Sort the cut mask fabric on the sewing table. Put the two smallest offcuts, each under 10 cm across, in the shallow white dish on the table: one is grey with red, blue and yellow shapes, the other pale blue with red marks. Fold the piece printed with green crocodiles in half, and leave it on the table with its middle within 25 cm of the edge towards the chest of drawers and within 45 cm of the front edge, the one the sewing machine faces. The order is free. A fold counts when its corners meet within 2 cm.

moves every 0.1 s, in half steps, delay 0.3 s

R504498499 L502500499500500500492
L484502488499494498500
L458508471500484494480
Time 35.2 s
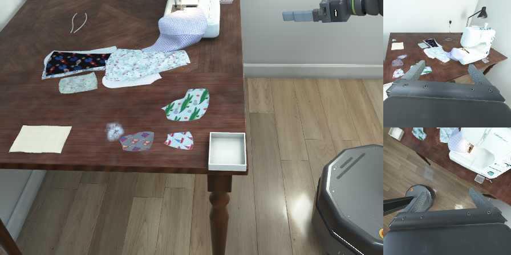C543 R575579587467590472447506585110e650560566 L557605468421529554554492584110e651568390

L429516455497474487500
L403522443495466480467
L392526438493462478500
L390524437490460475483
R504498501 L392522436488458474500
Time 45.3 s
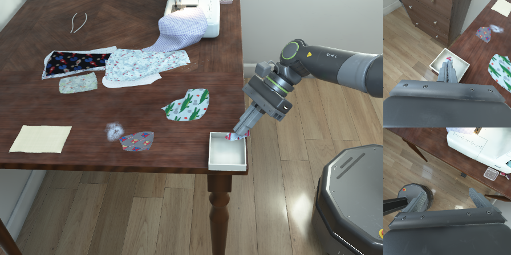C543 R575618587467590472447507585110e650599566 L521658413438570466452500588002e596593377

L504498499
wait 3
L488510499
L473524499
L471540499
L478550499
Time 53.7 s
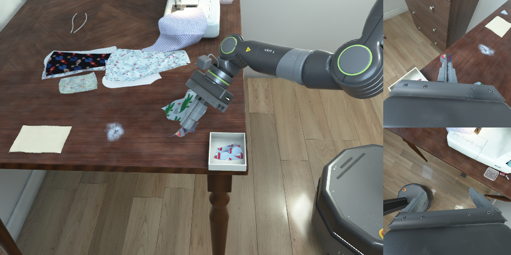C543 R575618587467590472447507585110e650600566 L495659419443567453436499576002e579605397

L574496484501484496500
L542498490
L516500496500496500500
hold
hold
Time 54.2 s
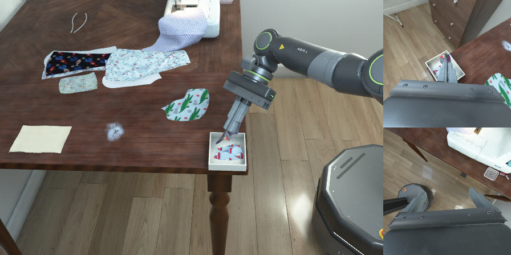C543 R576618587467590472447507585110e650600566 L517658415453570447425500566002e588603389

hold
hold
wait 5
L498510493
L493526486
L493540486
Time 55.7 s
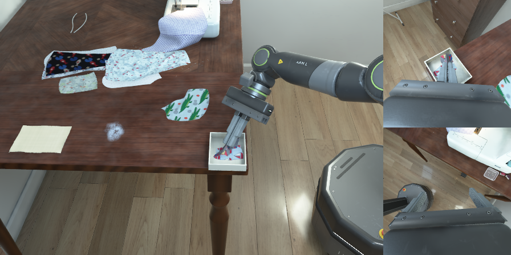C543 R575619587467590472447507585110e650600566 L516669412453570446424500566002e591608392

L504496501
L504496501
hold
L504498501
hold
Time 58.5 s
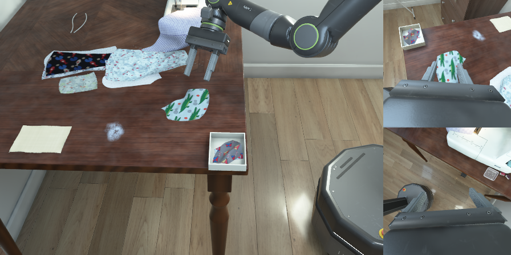C543 R575619587467590472447507585110e650600566 L495655470469568434410501543050e567616455

hold
hold
hold
hold
hold
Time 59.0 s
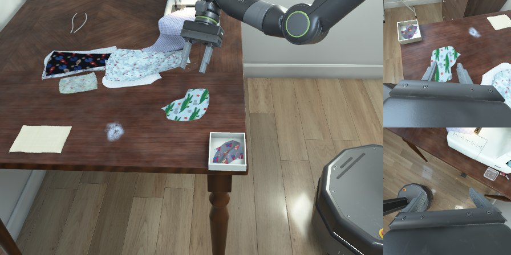C543 R575619587467590472447507585110e650600566 L494655473469568434409500542053e565614459

hold
L496510483
L486524464
L480538448501500502500
L476544440
L477548443
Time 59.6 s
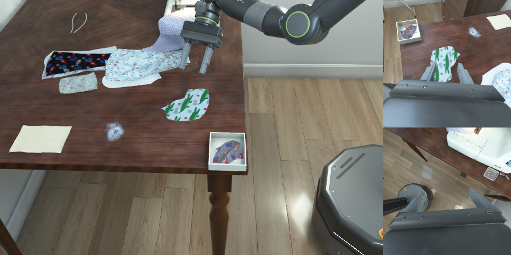C543 R575619587467590472447507585110e650600566 L493657470469568434409501542053e565614457

L481546452
L492542473
L500536492
L504524501
L504514501500500500490
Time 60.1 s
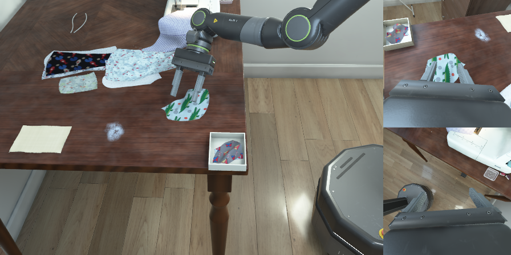C543 R575618587467590472447506585110e650600566 L487670456469568434409500542053e563613453

L502506499
L504506499500500500490
hold
L502508499
L504508499502500499490
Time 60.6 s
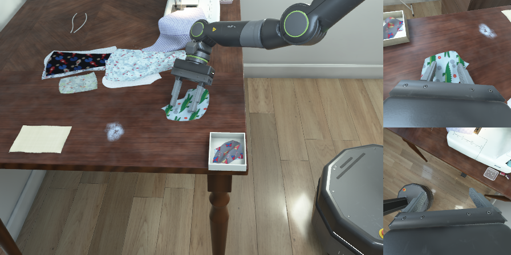C543 R576618587467590472447506585110e650600566 L487675456469568433409500542053e563613456

L505510497502500499490
L505508497502500499490
hold
L505506497502500499490
L505506497502500499490
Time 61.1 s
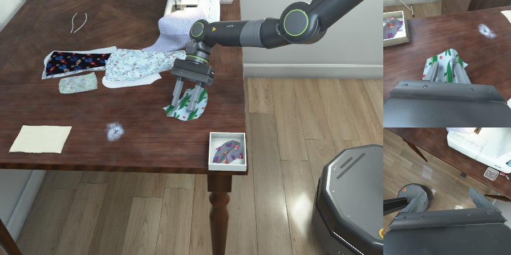C543 R576618587467590472447507585110e650600566 L487675456469568433409500542033e563612456

L505504497502500499490
L505504497500500500490
L505504497500500500493
L505504497502500499493
hold
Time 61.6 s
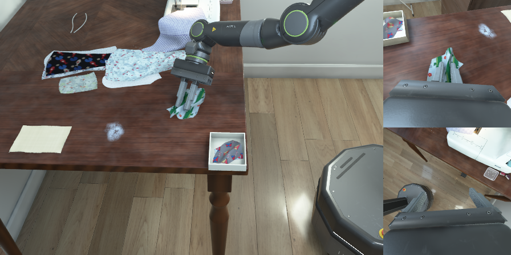C543 R575618587467590472447507585110e650600566 L487675456469568434409499542014e563613456

L505504497500500498495
hold
hold
L505486497498500491500
L504466499492500484500
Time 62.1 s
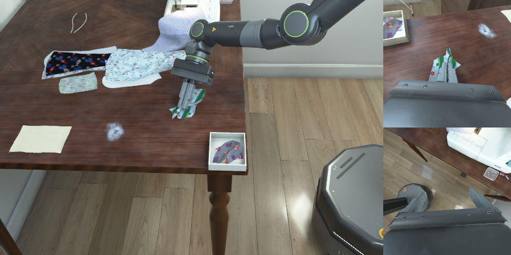C543 R576618587467590472447507585110e650600566 L486675456469568434409500542002e563613456

L500442500487500476500
L502434499486500472500
L500438494482506473500
L495452488479514476500
L492468484478520482500
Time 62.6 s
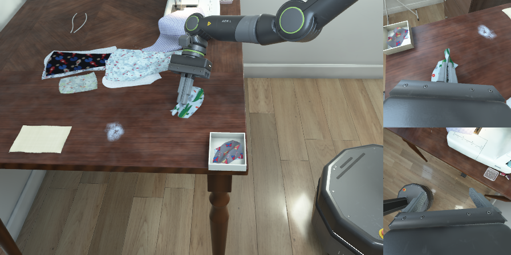C543 R575619587467590472447507585110e650600566 L486667456478568429411516542002e558608458

L488480481477524486500
L486490480476526488500
L486492482478526490500
L488494483480526491500
L488496481480528491500
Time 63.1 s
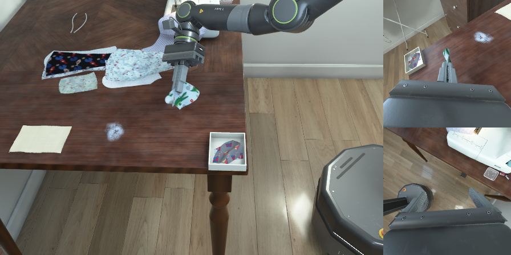C543 R575618587467590472447507585110e650600566 L483658452478556420424542550002e557606460

L486496480479528493500
L486496482479528493500
L487496484480528491500
L487494484480528491500
L487496484480528491500
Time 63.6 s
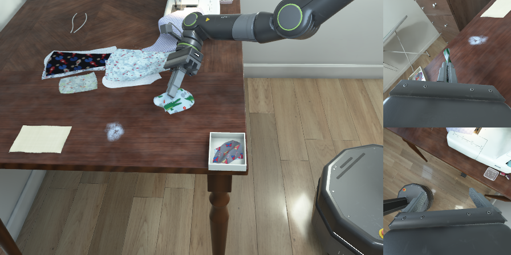C543 R575618587467590472447507585110e650600566 L478657447462542418443559557002e560611456

L485496484478528490500
L485496484477528492500
L487496486479528493500
L487496486480528491500
L487496486480528491500
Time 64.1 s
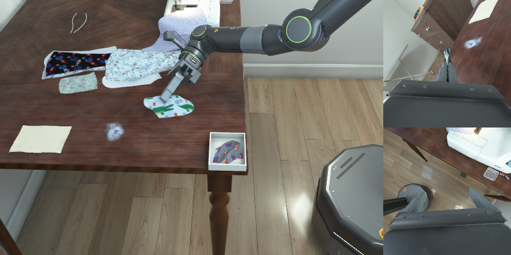C543 R575618587467590472447507585110e650600566 L474657442444531423465576556002e565615449

L487498486480528491500
L489500487480528491500
L487498486480528491500
L487498486480528491500
L487498486480526491500
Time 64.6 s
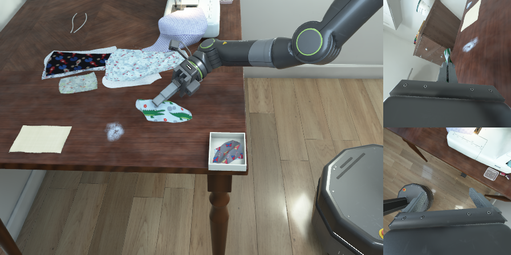C543 R575618587467590472447507585110e650600566 L469657439427522436487588546002e569617439

L488502489480526491500
L494514499484526490500
L501524513492522490500
L510532525506512491500
L518534535519504490500
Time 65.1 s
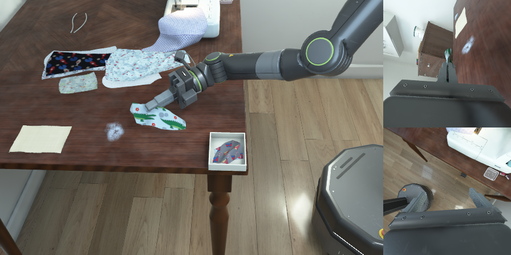C543 R575618587467590472447507585110e650600566 L465658436414519452506596528002e572618430

L520530536526500486500
L520524534531500483500
L520520534533500485500
L520518534530500487500
L517514531524500487500
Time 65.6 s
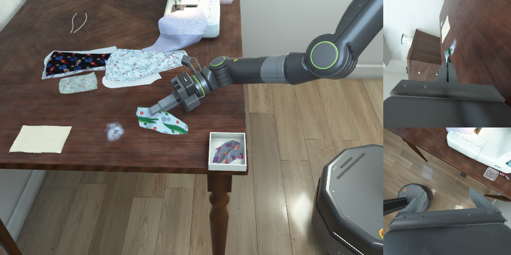C543 R575619587467590472447507585110e650600566 L468667444414534463518590540002e574619430

L513508524517500490500
L507502512509500496500
hold
hold
hold
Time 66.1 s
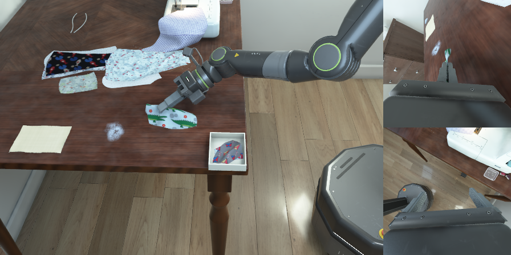C543 R575619587467590472447507585110e650600566 L472672452418551473527576559002e575619429

hold
hold
L502496499
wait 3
L504496501500500500512
hold
L504496501
L503496503
hold
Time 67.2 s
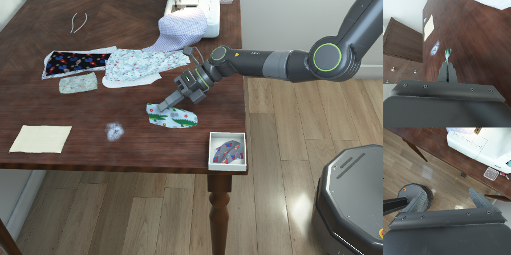C543 R575619587467590472447507585110e650600566 L472672452418551473527576560002e575619429

hold
hold
L512492509
L523488516502500500503
L536482521504498499500
L542478521508496500510
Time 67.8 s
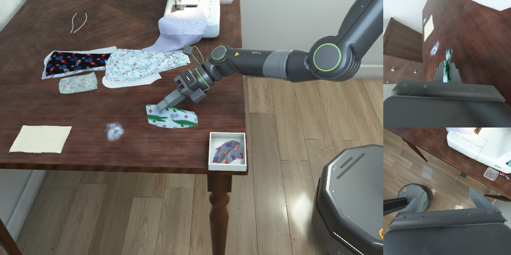C543 R575619587467590472447507585110e650600566 L473671454418551473527575560014e576620429

L541478508519492499500
L534478494530488497517
L531480485532486498500
L531482485532486498508
L530482487532488498500
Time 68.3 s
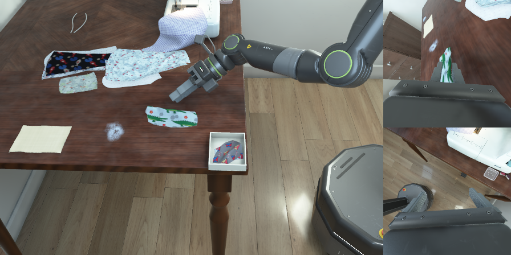C543 R575619587467590472447507585110e650600566 L482666456420556476524565572031e581621422

L531480485532488498507
L531480485532486498500
L530480487532486498507
L528482486532486498500
L529482484532486498508
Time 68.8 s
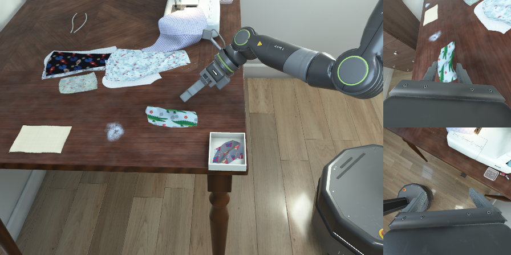C543 R575619587467590472447507585110e650600566 L491661452424563484515540591046e583616409

L531480485532488498500
L531480485530488497505
L526482488526488496500
L521484491521492497500
L514490495513496499500
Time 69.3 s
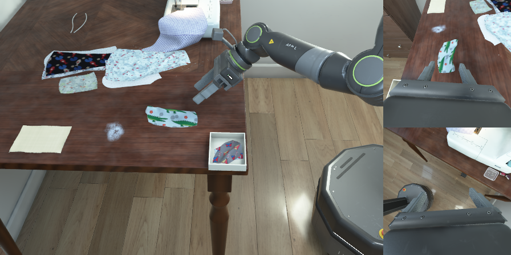C543 R575618587467590472447507585110e650600566 L499656448427568496501508600066e585608395

hold
hold
hold
L490510500
L479526501500504500503
L468540502500506500500
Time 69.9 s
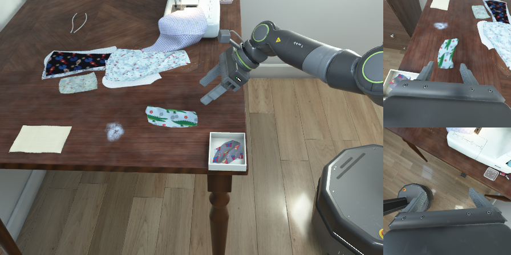C543 R575619587467590472447507585110e650600566 L501655448428569499499500600066e585604391

L460548502500506500500
L462550503500506500500
L473548501500506502500
L487540501
L500532500
